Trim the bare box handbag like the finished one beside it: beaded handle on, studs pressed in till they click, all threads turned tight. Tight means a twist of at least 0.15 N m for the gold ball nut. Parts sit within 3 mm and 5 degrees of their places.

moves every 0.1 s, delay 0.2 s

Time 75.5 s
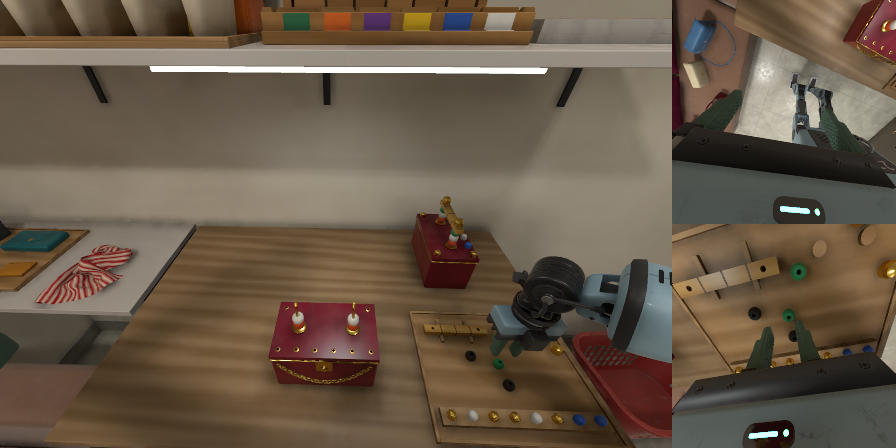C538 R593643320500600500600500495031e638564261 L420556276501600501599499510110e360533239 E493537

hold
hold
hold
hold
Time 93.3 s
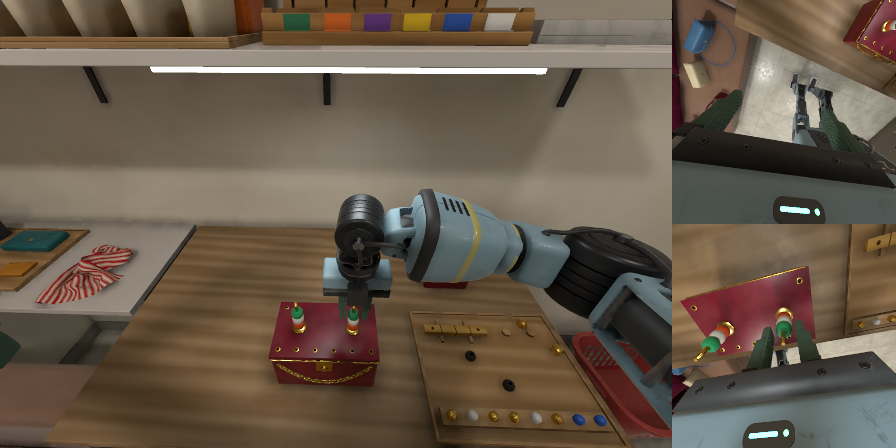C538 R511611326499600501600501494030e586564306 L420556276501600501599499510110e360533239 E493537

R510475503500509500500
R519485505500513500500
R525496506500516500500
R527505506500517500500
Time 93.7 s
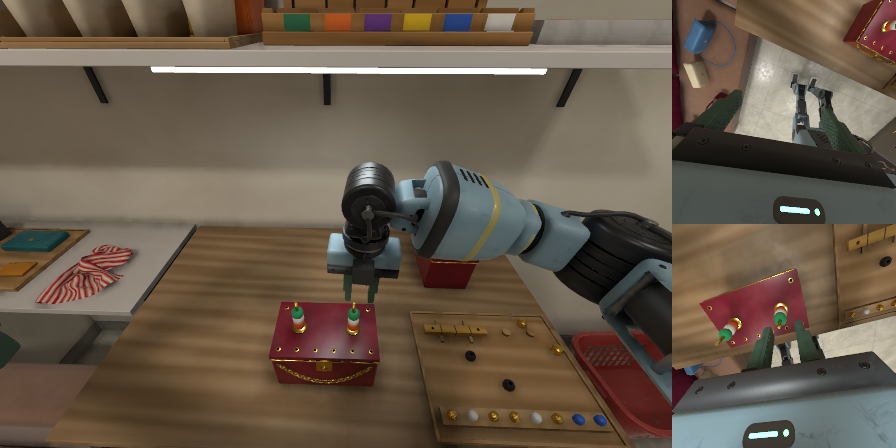C538 R516600327499600501598501482030e590559305 L420556276501600501599499510110e361533239 E493537

R527511506499517500500
R526513506499517500500e522503491
R525515506500517500500
R524516506500517499500
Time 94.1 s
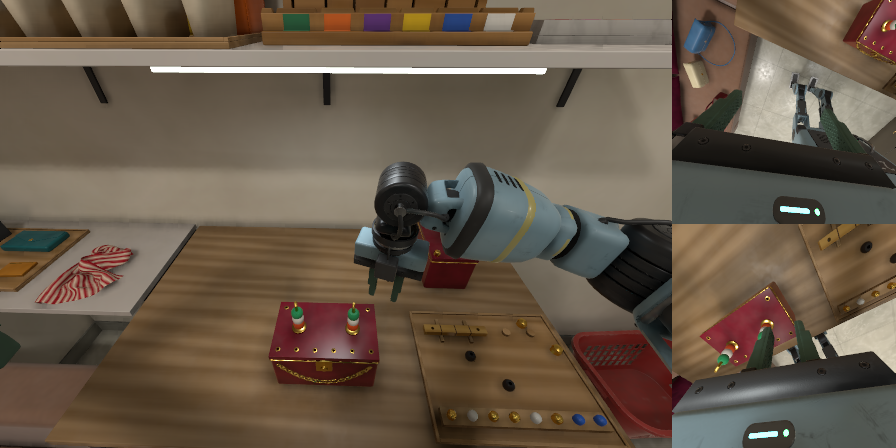C538 R527604329499600501590501456030e600561301 L420556276501600501599499510110e360533239 E493537

R524517505500518499500
R524518505500518500500
R524518505500517500500
R524517506500517500500
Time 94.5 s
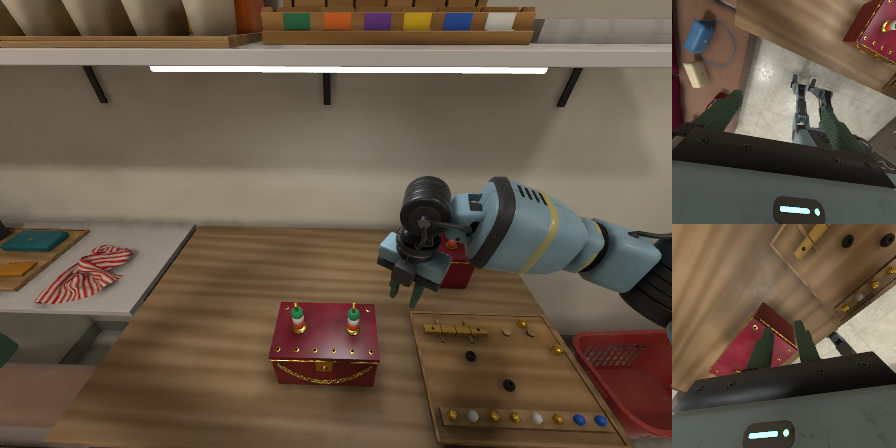C538 R538612332500600501575501434030e608564296 L420556276501600501599499510110e361533239 E493537

R523518505500517500500
R523518505500517500500
R523518506500517500500
R524517506500517500500
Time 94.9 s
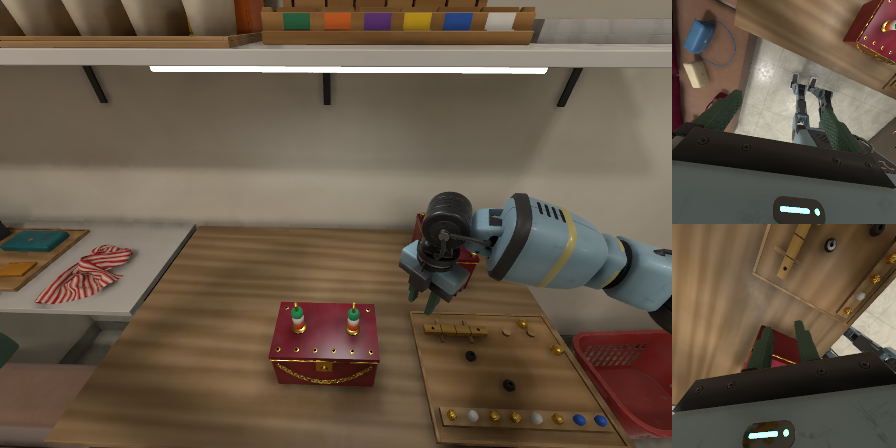C538 R549620334500600501555501416030e614567291 L420556276501600501599499510110e360533239 E493537

R524517505500517500500
R524517505500517500500
R523518505500517500500
R523518505500517499500
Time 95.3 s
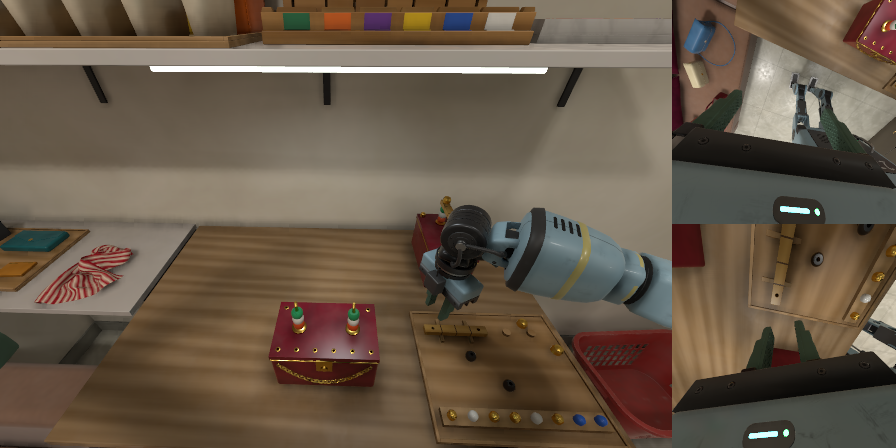C538 R559627336499600500531501405030e619569286 L420556276501600501599499510110e360533239 E493537

R523518506500517499500
R523519505500518500500
R521519505500515500500
R518518504500510500500
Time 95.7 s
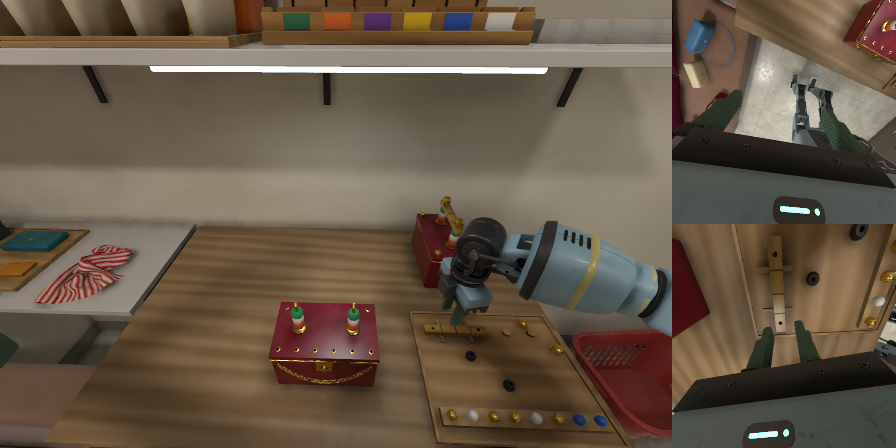C538 R570636338500600500504500400030e623571282 L420556276501600501599499510110e360533239 E493537

R513515503501506500500
R506512502
R502507500
R500503500
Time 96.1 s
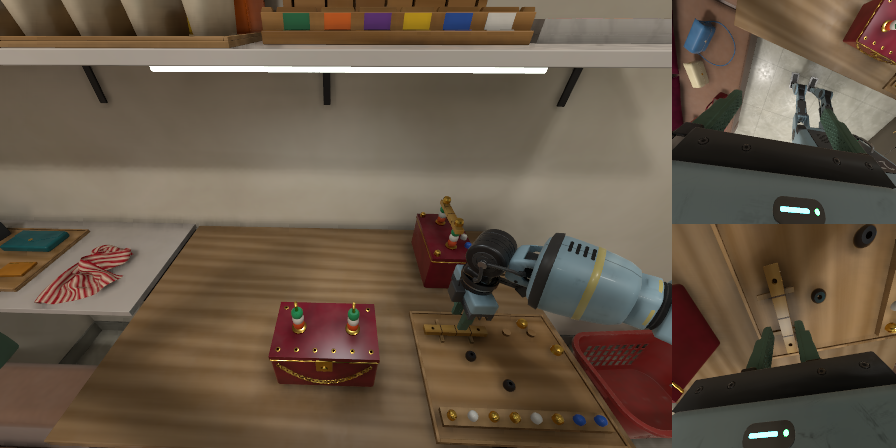C538 R576643340500600501493501400030e624573280 L420556276501600501599499510110e360533239 E493537

hold
hold
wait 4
R500508500500500500503
R500517499
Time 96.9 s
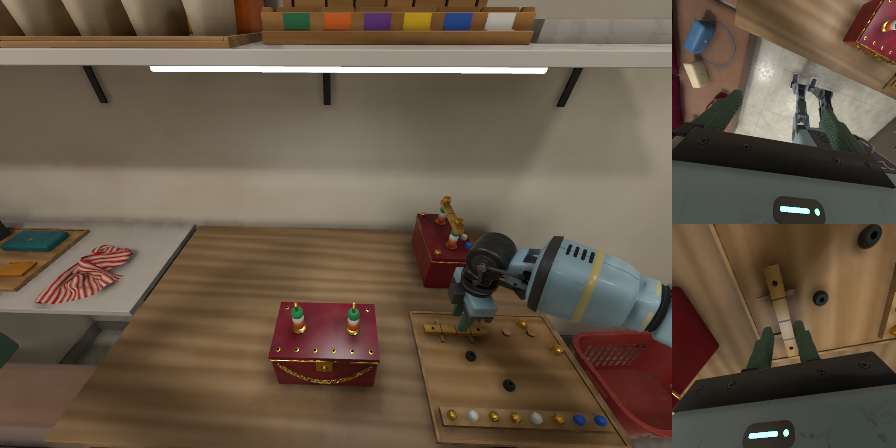C538 R576643340500600501493501400030e624574280 L420556276501600501599499510110e360533239 E493537

R500520499
R500517500500499500500
R501513499
R500508499
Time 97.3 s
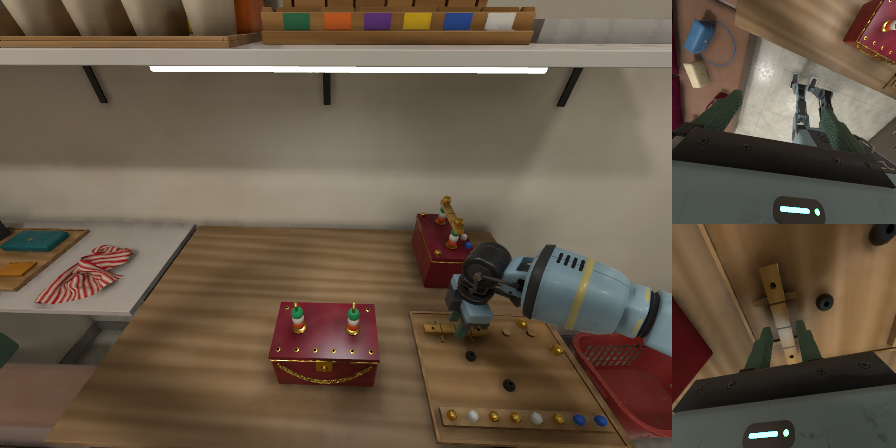C538 R576651340500600501494501400033e622577280 L420556276501600501599499510110e360533239 E493537

R500504500
hold
hold
hold
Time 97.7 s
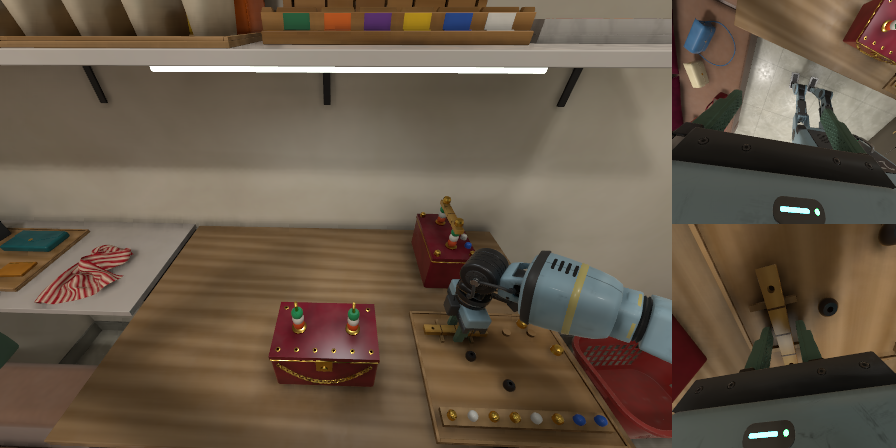C538 R576653339500600501494501400033e622578280 L420556276501600501599499510110e360533239 E493537

R500499500500500500467
hold
R500500501
hold
hold
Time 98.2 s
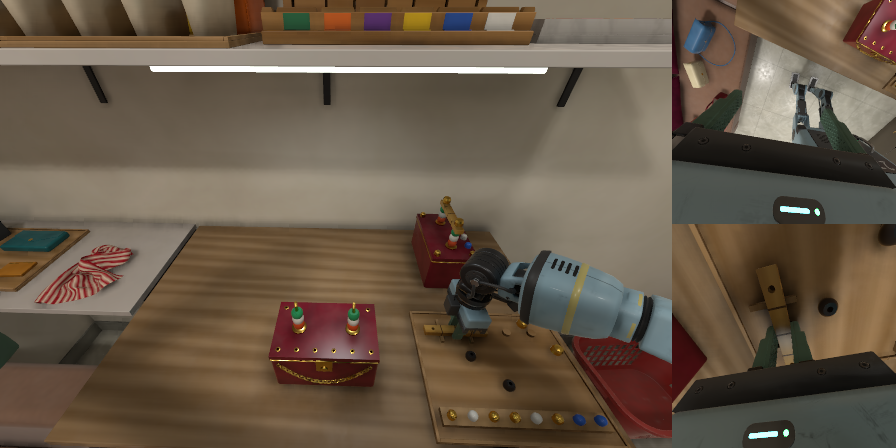C538 R576653340500600501494501400019e622578280 L420556276501600501599499510110e360533239 E493537

hold
R500493500
R500480500e504489501
R494468500
R485462498
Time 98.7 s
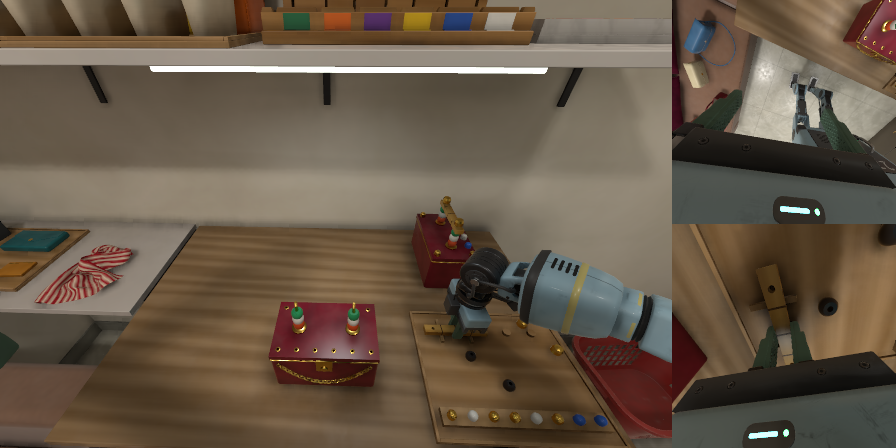C538 R576651339500600501494501400019e623576280 L420556276501600501599499510110e360533239 E493537

R476461497
R467461497
R462463497
R460464496
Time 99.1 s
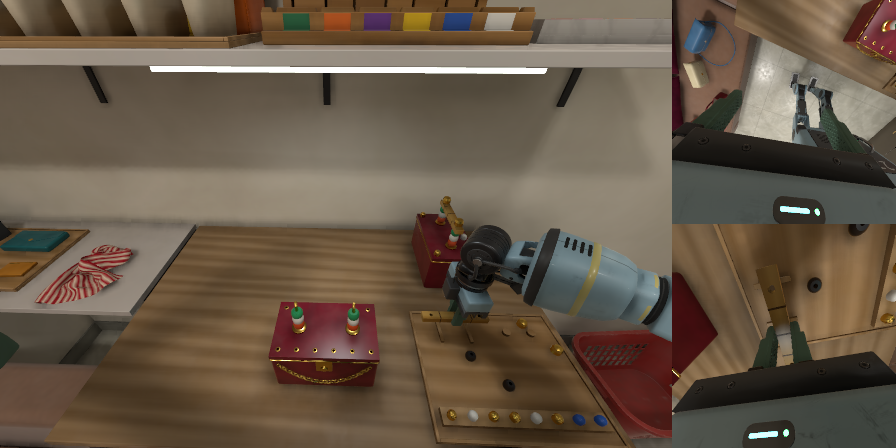C537 R568634339500600501494501400019e621571284 L420556276501600501599499510110e360533239 E493537

R460465496
R460466496
R459467496
R458468496e471486521
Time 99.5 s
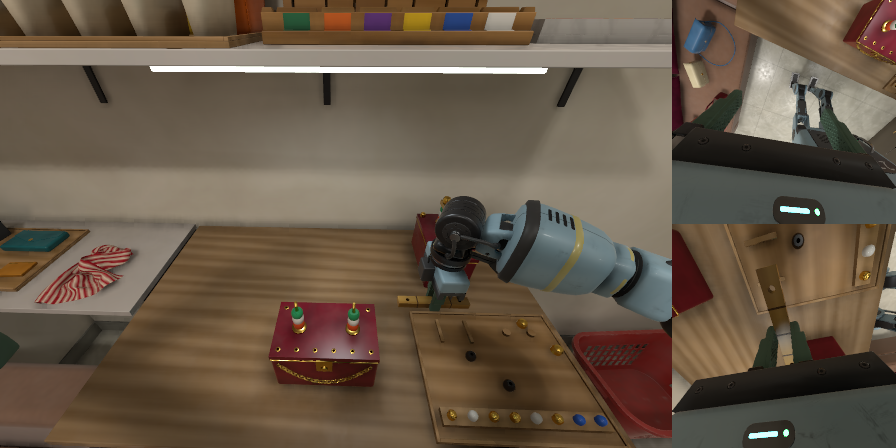C538 R550618337500600501494501400019e612567293 L420556276500600501599499510110e360533239 E493537

R457470496
R455473495
R452479495
R450486495
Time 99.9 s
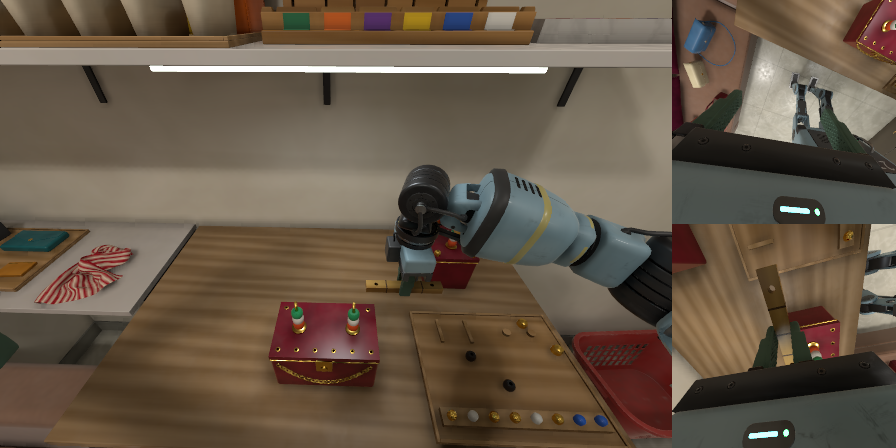C538 R531604335500600501494501400019e598562302 L420556276500600501599499510110e360533239 E493537

R451492495
R455497495
R463502496
R470505497
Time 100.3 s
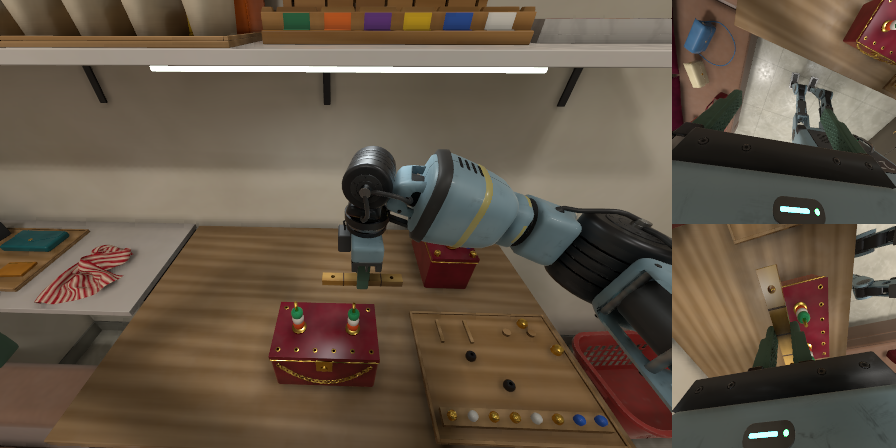C538 R510598333500600500495500400019e579560308 L420556276500600501599499510110e361533239 E493537

R479506498
R489508498
R497507499
hold
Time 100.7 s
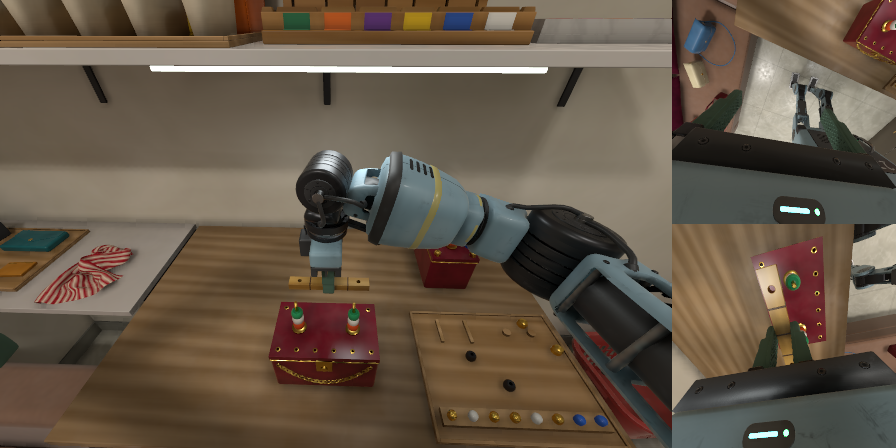C538 R498601332500600500495500400019e570561309 L420556276501600501599499510110e361533239 E493537

hold
hold
hold
hold
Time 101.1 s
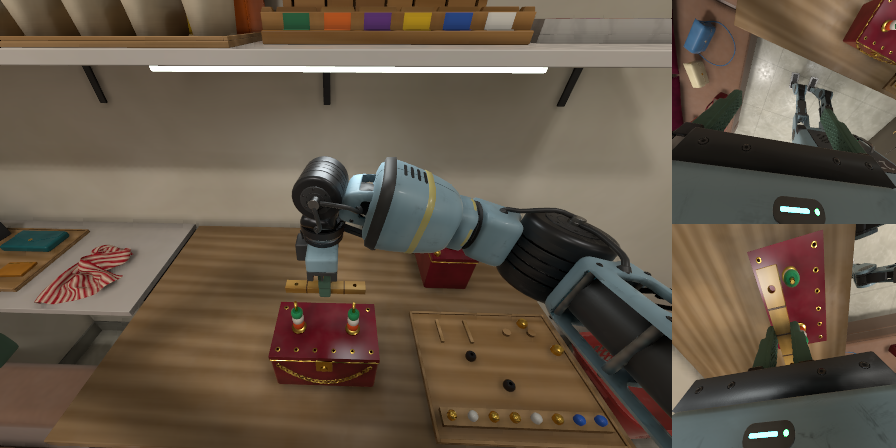C538 R497602332500600500494500400019e570561309 L420556276501600501599499510110e360533239 E493537

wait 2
R499500495
R499501489
R499503486
R500506487
R500509492
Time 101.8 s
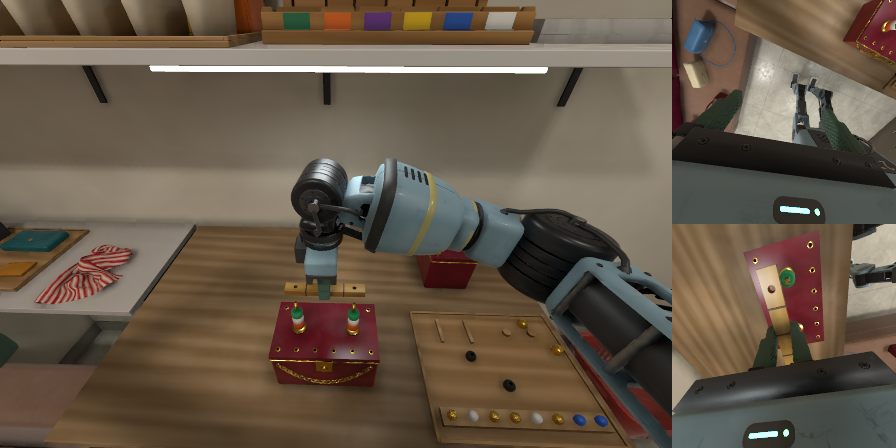C538 R497602329500600501494501400019e571562309 L420556276501600501599499510110e361533239 E493537

R500510498
R500509500
R500507500
R499503501
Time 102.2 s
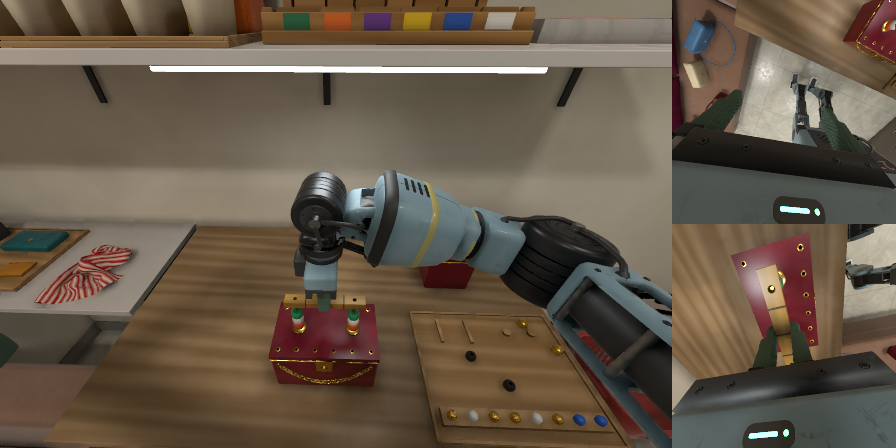C538 R497606326500600500494500400019e572564308 L420556276501600501599499510110e360533239 E493537

hold
R499500500
hold
R500500499
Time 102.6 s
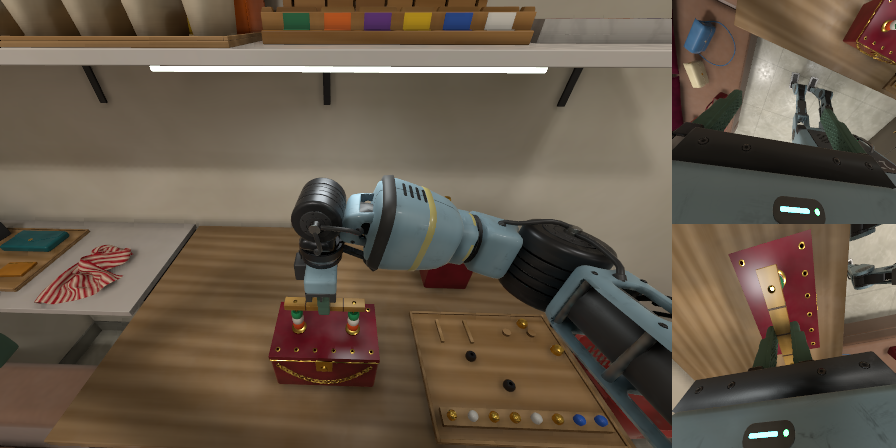C538 R497608327500600500494500400019e571565308 L420556276501600501599499510110e360533239 E493537

R500500498
R501501499
R502501499
hold
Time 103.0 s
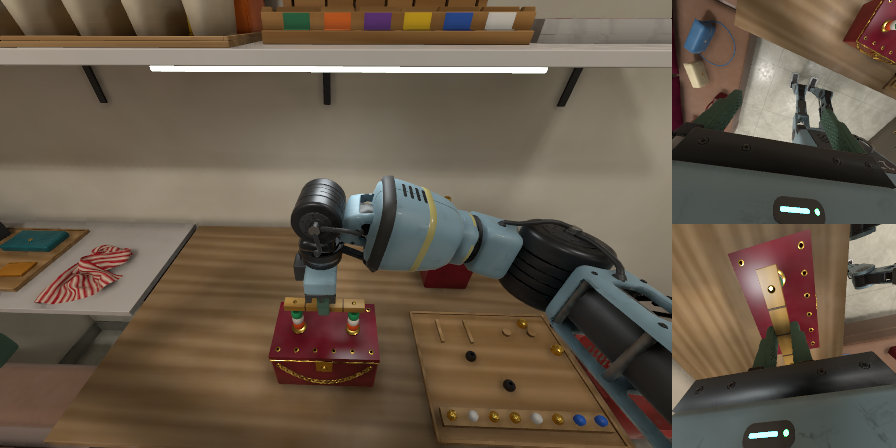C538 R497608326500600501494501400019e572565308 L420556276501600501599499510110e361533239 E493537

R501500501
R500500501
R499501501
R499504500
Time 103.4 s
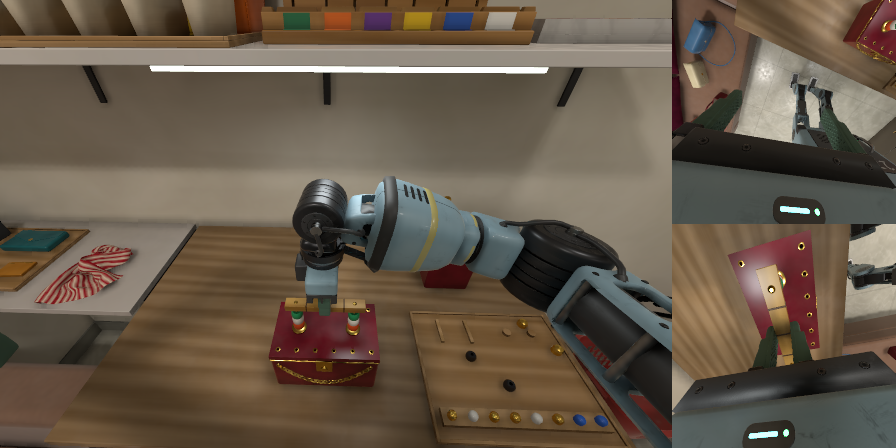C537 R497608327500600500494500400019e572565308 L420556276501600501599499510110e361533239 E493537

R500506499
R500506499
R500505500
R500503500
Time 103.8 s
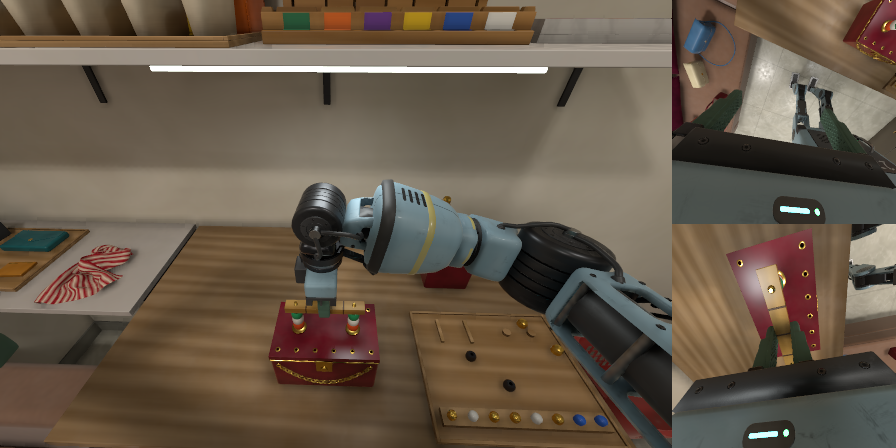C538 R497610326500600500494500400019e572566308 L420556276501600501599499510110e360533239 E493537

hold
hold
R500500500500500500513
hold
hold
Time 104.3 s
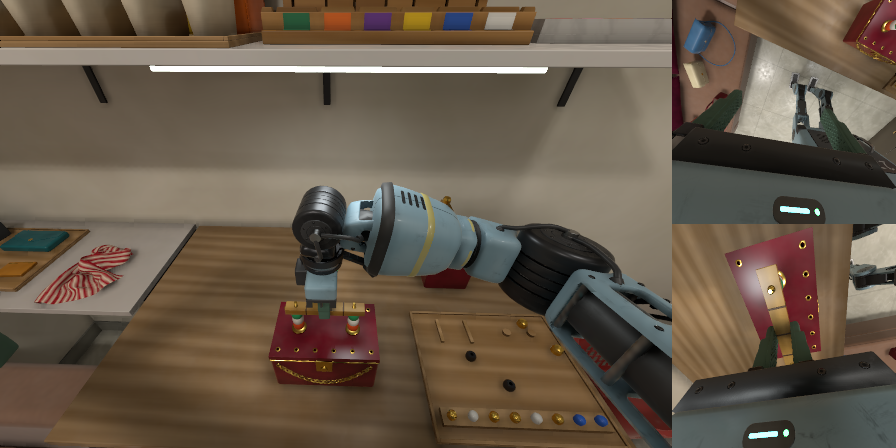C538 R497611326500600500494500400020e572566308 L420556276501600501599499510110e360533239 E493537

hold
R500498500
R500487500
R502477499
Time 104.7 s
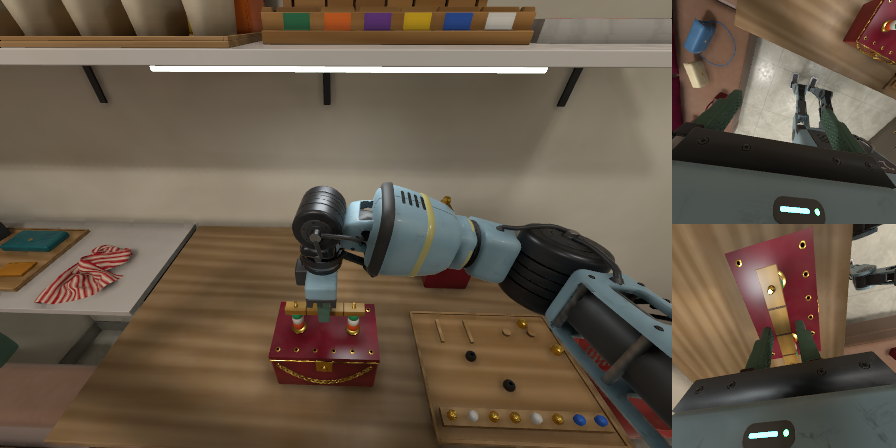C538 R497610326500600500494500400032e572566308 L420556276501600501599499510110e360533239 E493537

R508474496500497500500e508482502
R517478492500493500500e518477501
R528485487500490500500e530484497
R537493482499489500500e538495493
